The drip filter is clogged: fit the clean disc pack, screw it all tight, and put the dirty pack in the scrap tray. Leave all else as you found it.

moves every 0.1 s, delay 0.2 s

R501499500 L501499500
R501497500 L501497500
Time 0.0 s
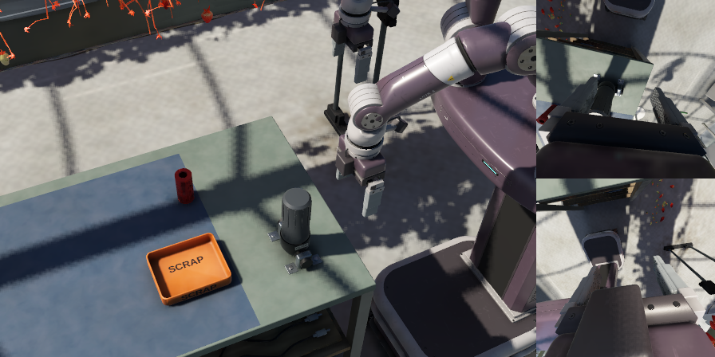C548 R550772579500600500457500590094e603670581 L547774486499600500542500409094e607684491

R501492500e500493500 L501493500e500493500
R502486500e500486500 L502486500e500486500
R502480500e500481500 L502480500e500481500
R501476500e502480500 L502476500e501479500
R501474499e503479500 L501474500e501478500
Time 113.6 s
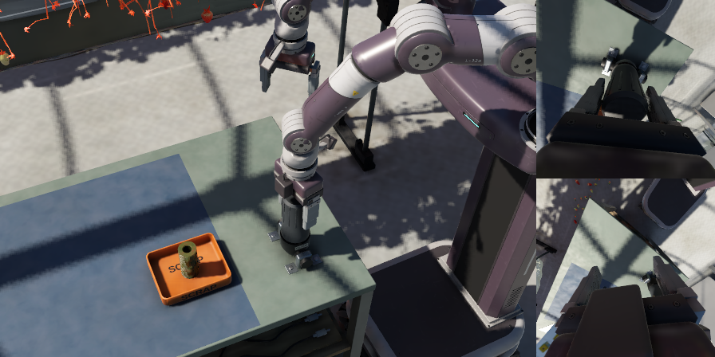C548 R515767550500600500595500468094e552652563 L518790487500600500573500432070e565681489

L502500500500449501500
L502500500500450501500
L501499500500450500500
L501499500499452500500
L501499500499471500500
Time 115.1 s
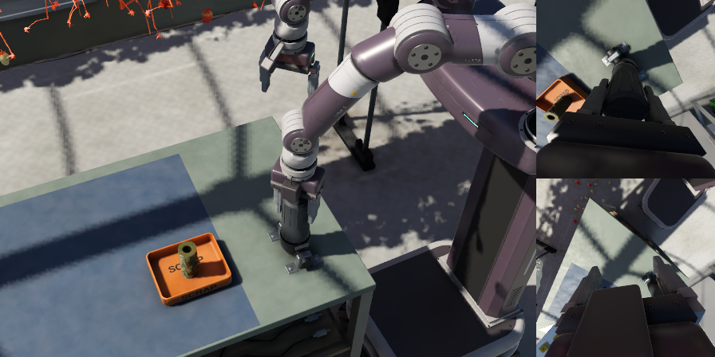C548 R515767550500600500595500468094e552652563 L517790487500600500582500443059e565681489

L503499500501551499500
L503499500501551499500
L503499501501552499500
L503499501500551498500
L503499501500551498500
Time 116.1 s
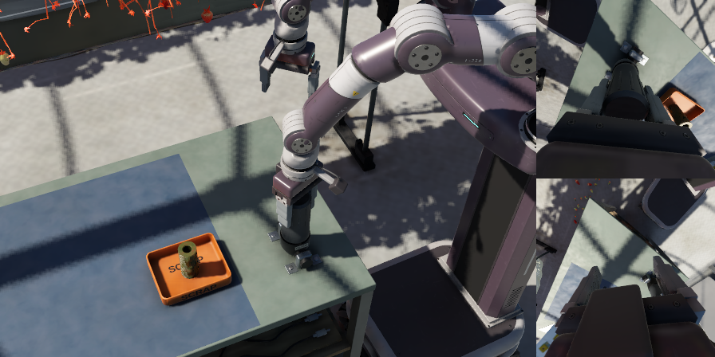C548 R515767550500600500595500468094e552652563 L517790487499600500418499443059e565681489

L503499501500552499500
L503499500500552499500
L503499500500551499500
L503499500500551499500
L503499500500551499500
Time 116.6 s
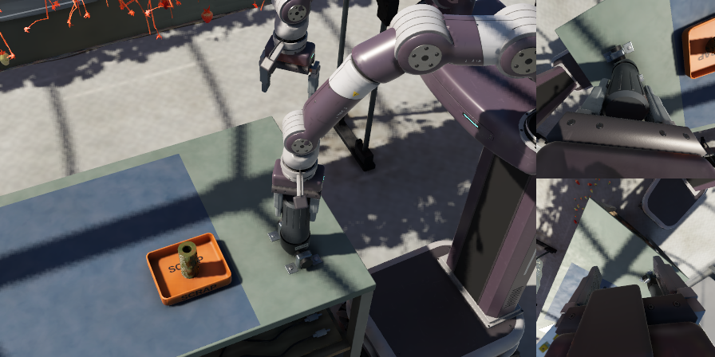C548 R515767550500600500595500468094e552652563 L517790487499600500407499536059e565682488

L503499500500552499500
L503499500500548499500
L503499500499530499500
hold
hold
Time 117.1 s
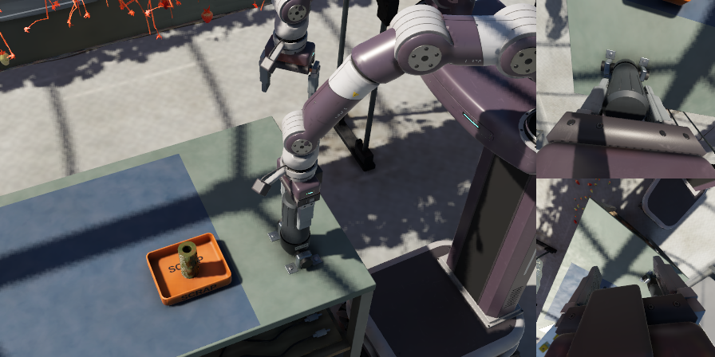C548 R515767550500600500595500468094e552652563 L517790487499600501470499595059e565682488

hold
L503499500499479499511
L503499500499457499500
L502499500499448500500
L501499500499448500500
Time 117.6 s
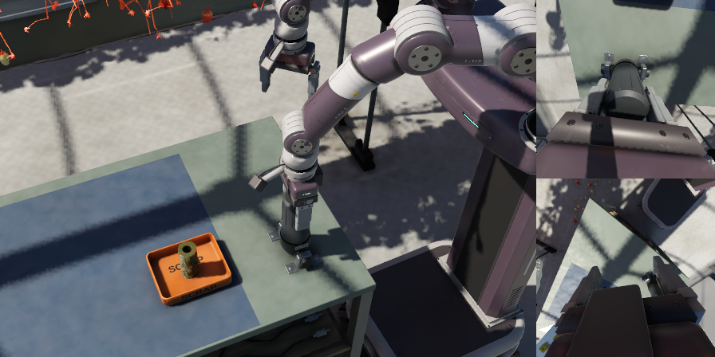C548 R515767550500600500595500468094e552652563 L518790487500600500454500589070e565682489

L501499500500449500500
L501499499500448500500
L501499499499448500500
L501499500499448500500
L501499500500448500500
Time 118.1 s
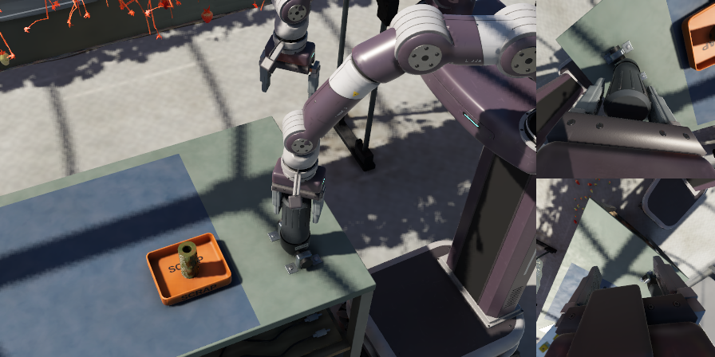C548 R515767550500600500595500468094e552652563 L518790487500600500401500510070e565682489

L501499500500448500500
L501499500499449500500
L502499500499448500500
L502499500500448500500
L502499500500448500500
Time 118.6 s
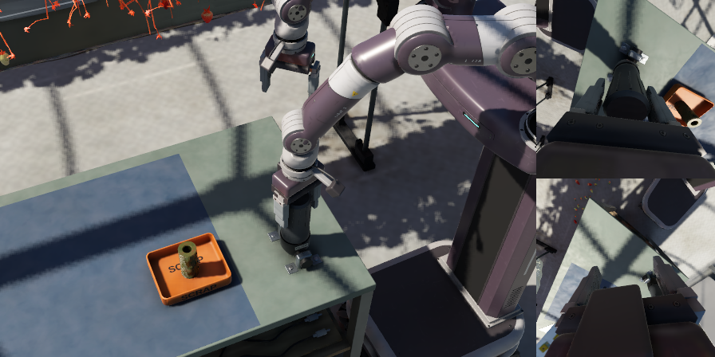C548 R515767550500600500595500468094e552652563 L518790487500600499437500422070e565682489

L501499499500448500500
L501499500500449501500
L501500500499448500500
L501499500499448500500
L501499500500449501500
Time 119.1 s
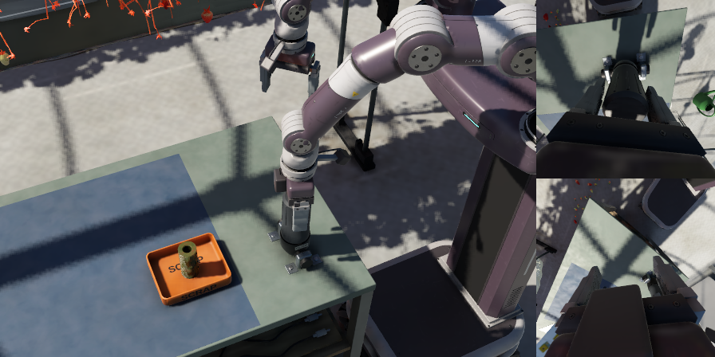C548 R515767550500600500595500468094e552652563 L518790487500600500520500402070e565682489

L502499500500449501500
L501499499500448500500
L501499500500448500500
L501499500500448500500
L501499500499449500500
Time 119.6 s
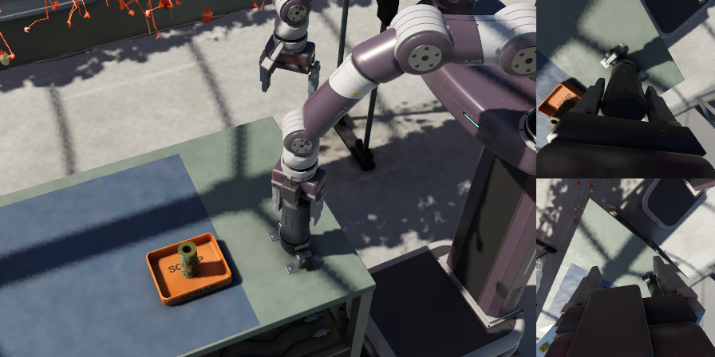C548 R515767550500600500595500468094e552652563 L518790487500600500593500463070e565682489

L501499500499448500500
L502499500500453501500
L502499500500471501500
L501499500500494500475
L500499500500521500500
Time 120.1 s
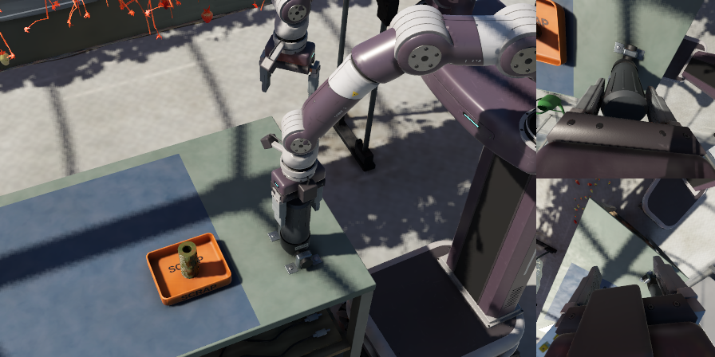C548 R515767550500600500595500468094e552652563 L518790487500600500583500556070e565682489

L501500500500542500500
L503500501500552500500
L503500501501553500500
L503500501501554499500
L503500501500553499500
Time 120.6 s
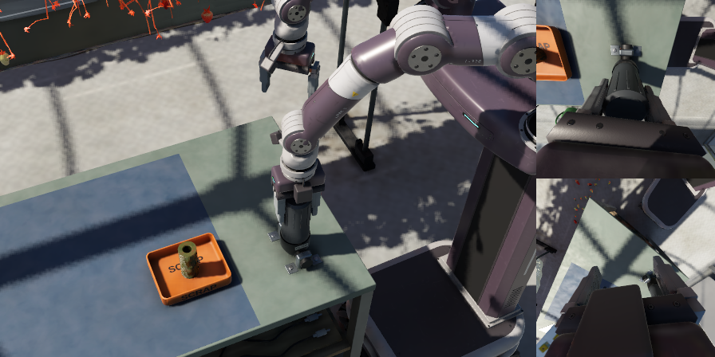C548 R515767550500600500595500468094e552652563 L517790487500600500599500516059e565682489

L503500501501554499500
L503500501501554499500
L503499501501554499500
L503499501501554499500
L503499501500554499500
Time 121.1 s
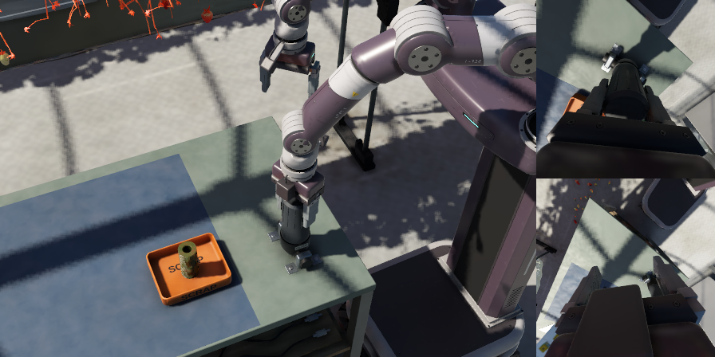C548 R515767550500600500595500468094e552652563 L517790487499600500558500419059e565682489

L503499501500553499500
L503499500500554499500
L503499500500554499500
L503499500500554499500
L503499500500554499500
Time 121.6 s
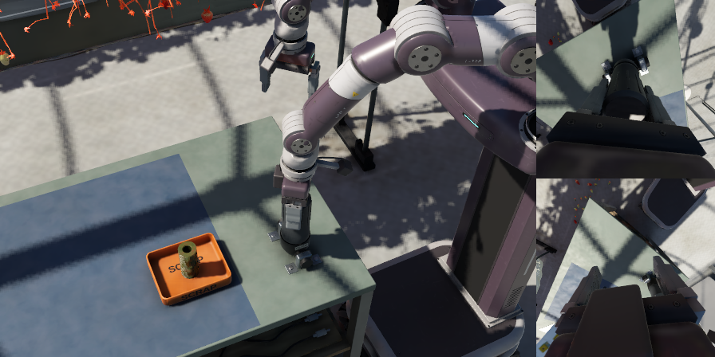C548 R515767550500600500595500468094e552652563 L517791487499600500472500404059e565682489

L503499500500554499500
L503499500500553499500
L503499500500554499500
L503499500500554499500
L503499500500555499500
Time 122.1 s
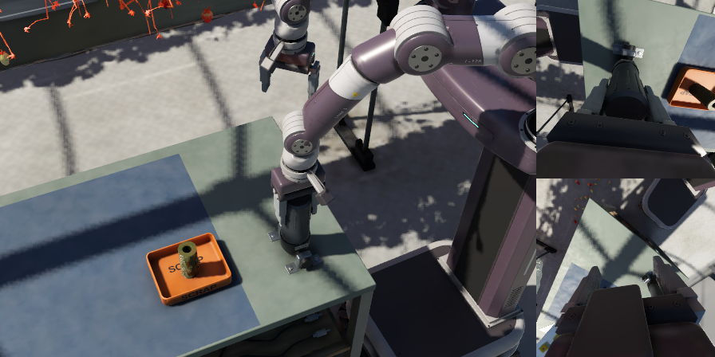C548 R515767550500600500595500468094e552652563 L517791487499600500404499473059e565682489

L503499500500551499500
L503499500499535500500
L503499500500517499500
L503499501500507499500
hold
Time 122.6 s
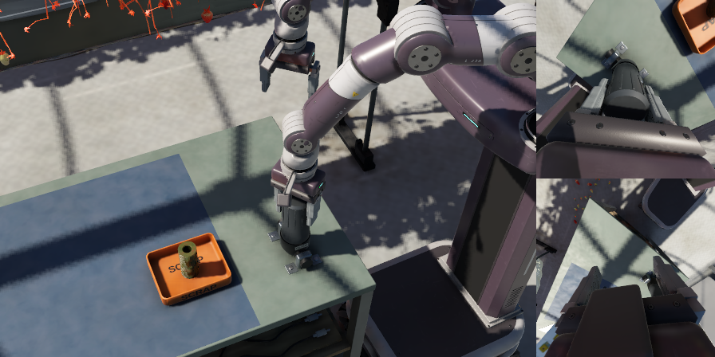C548 R515767550500600500595500468094e552652563 L517791487499600500415499553059e565682489

hold
L503499500500504499535
hold
L502499500
hold
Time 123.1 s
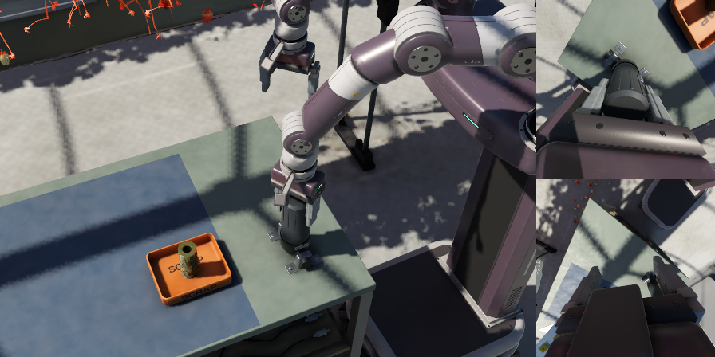C548 R515767550500600500595500468094e552652563 L518791487500600500417500556088e565682489

L501497500
L501483500
L501467500
L501457500
L505456500500500500500
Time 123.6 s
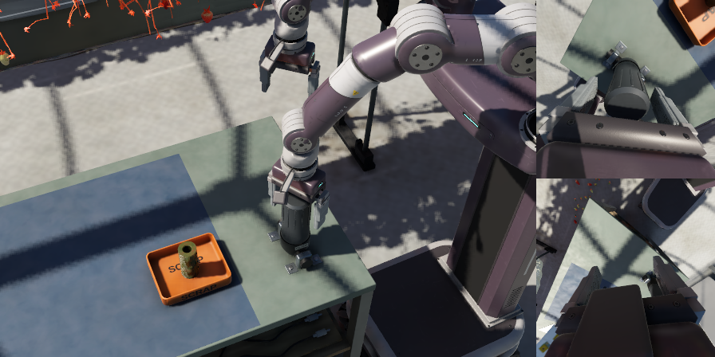C548 R515767550500600500595500468094e552652563 L518786487500600500418500557094e567677489

L517461500
L529470500
L534483500
L532492500
L520498500
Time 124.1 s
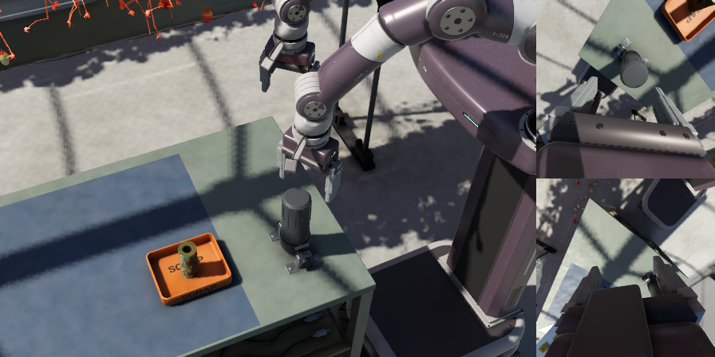C548 R515767550500600500595500468094e552652563 L526766488499600500418499557094e578661489

L508500500
hold
L501499500
hold
hold
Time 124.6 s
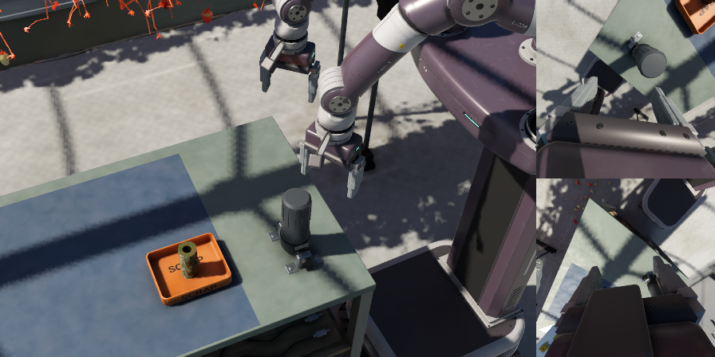C548 R515767550500600500595500468094e552652563 L533766488500600500418500557094e580658489

hold
hold
hold
hold
hold
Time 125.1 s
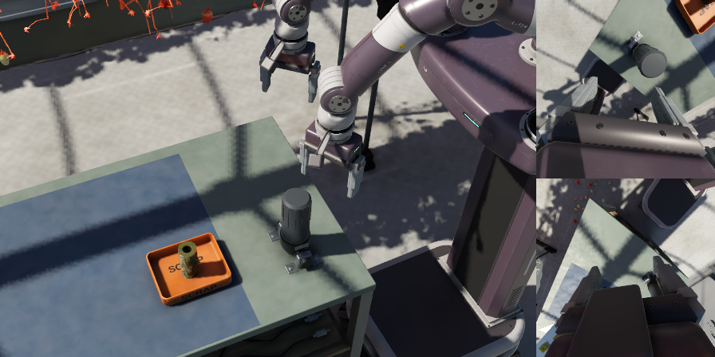C548 R515767550500600500595500468094e552652563 L533766488500600500418500557094e580658489

hold
hold
hold
hold
hold
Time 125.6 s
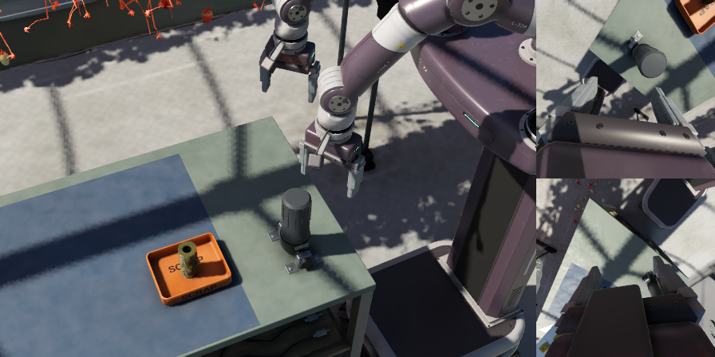C548 R515767550500600500595500468094e552652563 L533766488500600500418500557094e580658489

done
